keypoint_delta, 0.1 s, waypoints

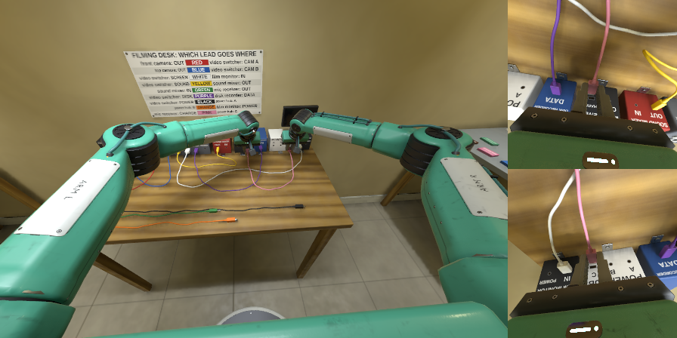R 176 499 684, -4 90 43, -100 -1 -7, 16. L -32 498 667, -3 90 43, -100 0 -7, 16. Base. Head -4 43. Camera 555, 0 69 73, 100 0 0

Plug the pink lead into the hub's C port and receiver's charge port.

R501499503486501497517501500 L500499502514501500482501498 B500500500
